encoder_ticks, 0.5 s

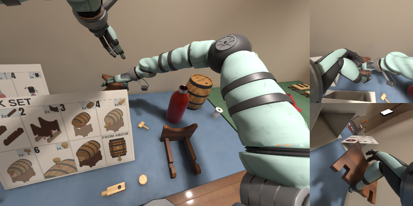R joints 124 48 -128 77 -145 -31 -102, 661 -63 154, 32 25 -91, 19 93 32, 81, tips 9 -5 103, 20 112 88, 2 94 104. L joints 131 36 -78 77 117 -91 127, 572 -81 358, 1 -47 -88, -95 -28 14, 40, tips 12 -13 104, 18 -65 105, 3 -65 105. Torso joints 169. Base. Head -24 32. Camera 194 -37 488, 64 -34 -69, -40 -91 9
3458,2598,595,2926,393,1697,882,81,9,-5,103,20,112,88,2,94,104,3538,2463,1166,2919,3375,1010,3492,40,12,-13,104,18,-65,105,3,-65,105,169,0,0,2048,1776,2409

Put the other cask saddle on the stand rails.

3390,2895,817,3178,440,1797,627,80,8,13,106,21,112,88,3,75,106,3582,2395,1140,2754,3489,941,3624,40,13,-13,104,18,-66,105,3,-65,105,169,0,0,2048,1776,2409
